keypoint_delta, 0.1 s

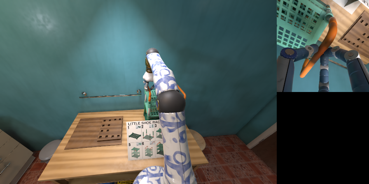R 74 369 584, -2 99 12, -100 -1 -9, 9, tips 0 -18 145, 6 7 142, -6 7 142. Base. Camera 826, 0 56 83, 100 0 0

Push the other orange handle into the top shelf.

R503506501493499500510500501t500519490i487487489m514488488 B500500500
